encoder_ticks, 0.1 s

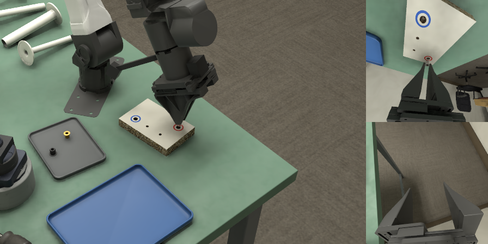R joints -43 -20 141 44 46 91, 320 -337 920, 61 38 -69, 70 -67 25, 75. L joints 29 -26 144 35 94 10, 255 195 844, 42 -16 -89, 31 95 -3, 11. Camera 379 -532 1513, -12 73 -68, 98 20 5
1559,1822,3648,2549,2569,3083,75,2379,1753,3683,2451,3113,2166,11

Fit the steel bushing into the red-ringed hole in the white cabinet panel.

1559,1822,3648,2549,2569,3083,75,2379,1759,3683,2451,3113,2168,8
